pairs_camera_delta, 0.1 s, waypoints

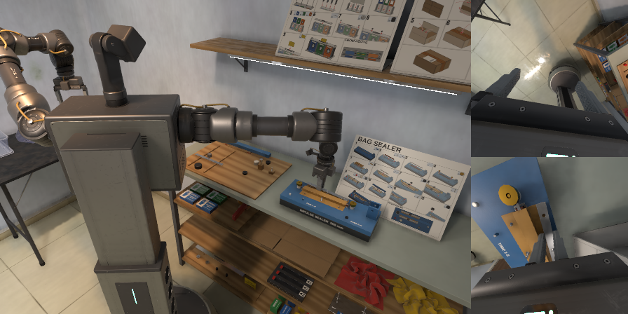R 370 127 1303, 1 85 52, 65 -40 65, 15. L -752 -251 1402, 1 86 52, 100 -2 2, 110. Base. Camera 864, -1 -86 -52

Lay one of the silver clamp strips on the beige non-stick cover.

R: position x=-1 y=+1 z=-1 rotation rx=+0.0 ry=-0.7 rz=-0.5 grip=-5 | L: position x=+0 y=+0 z=+0 | base forward=+0 left=+0 turn_left=+0.0
